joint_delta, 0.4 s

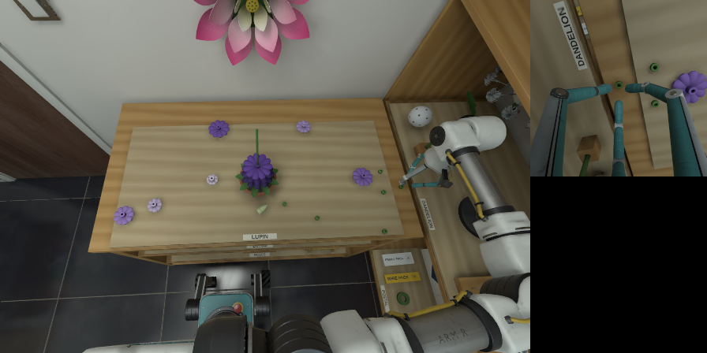R joints 123 85 -120 89 92 -85 -44, 483 -671 816, 0 0 -100, 69 73 0, 26, tips 0 -20 200, 17 10 199, -16 10 200. Torso joints 244. Base. Camera 175 -148 1587, 40 -3 -91, -4 -100 2

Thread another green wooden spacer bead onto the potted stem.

R481498492499500526501501t500501500i500499500m500500500 B500500500
